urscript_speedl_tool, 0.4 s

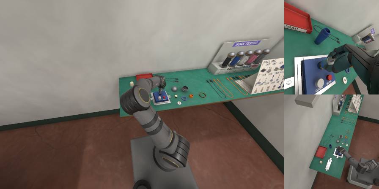R 162 600 538, -2 100 0, 64 1 77, 20, tips 14 22 105, 20 55 105, 5 55 105. Base. Camera 1470, 0 78 63, 100 0 0

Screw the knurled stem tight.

speedl(in_tool([0.000, 0.001, -0.001, 0.01, -0.01, 1.80]), a=5)
rq_move(238)
set_thumb([0.000, 0.000, 0.000])
set_index([0.000, 0.000, 0.000])
set_middle([0.000, 0.000, 0.000])
set_base([0.000, 0.000, 0.000])
